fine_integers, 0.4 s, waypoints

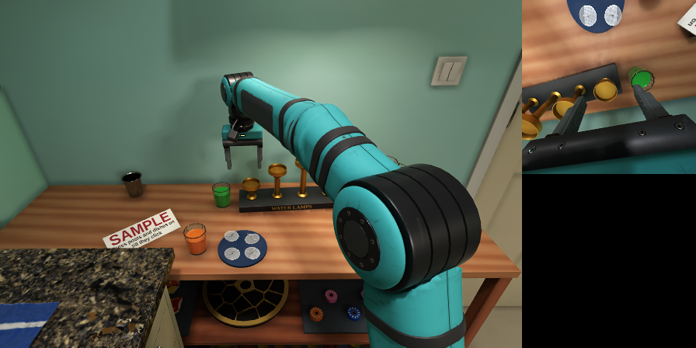R 813 242 172, 3 -1 -100, 6 100 -1, 79. Base. Camera 46 242 609, 85 -5 -53, -7 -100 -2
81345,24176,17192,901,31140,-113,7891,0,0,0

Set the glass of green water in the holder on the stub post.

85032,32235,9937,1205,31376,-64,7890,-6,-3,2
